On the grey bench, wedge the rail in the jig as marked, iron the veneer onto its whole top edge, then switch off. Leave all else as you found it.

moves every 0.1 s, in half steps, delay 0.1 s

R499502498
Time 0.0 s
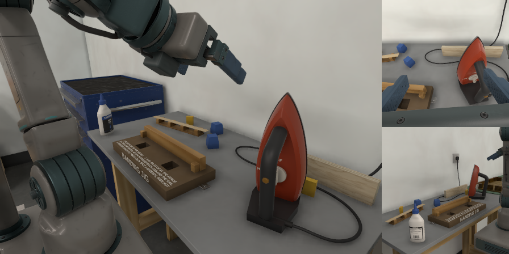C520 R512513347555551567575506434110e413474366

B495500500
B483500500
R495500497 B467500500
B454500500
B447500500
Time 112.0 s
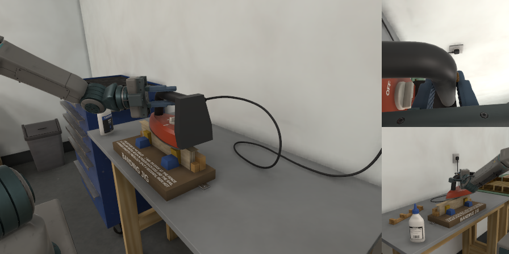C520 R489535410600498497498400499029e364495368

R434500587
R440498578
R451500566
R469510542499498498500
R485520519
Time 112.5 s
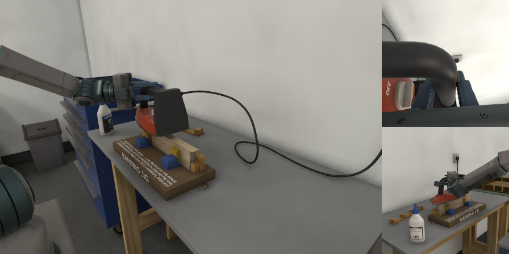C520 R474535431600498497497400499029e362499372

R495520505
R496518499e507512522
hold
R499508498
hold
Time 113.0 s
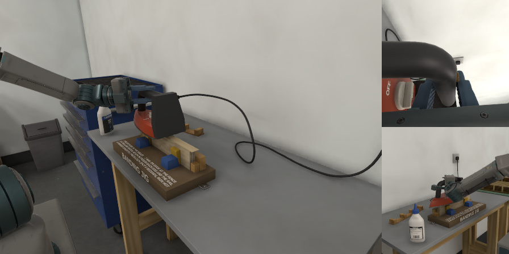C520 R472539432600497497497400498029e361500374

hold
hold
hold
hold
hold
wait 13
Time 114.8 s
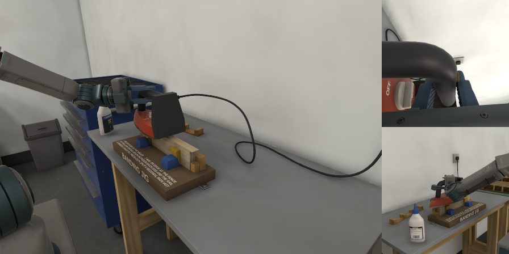C520 R473539432600497497497400498029e361500374

hold
hold
hold
hold
hold
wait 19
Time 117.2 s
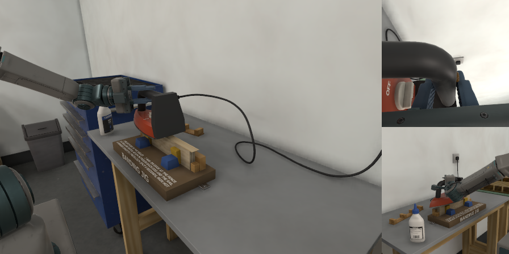C520 R472539432600497497497400498029e361500374

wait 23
R499486498
R499462496498502500500
R505438487504506499500
R510434476510510502500
R519446464514516503500
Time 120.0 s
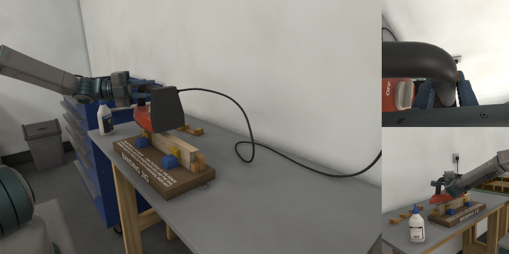C520 R473530431600498494498400497029e365494369

R526458453517522506500
R531466450521524507500
R531468448523526508500
R529468447521526507500
R529472447521526507500
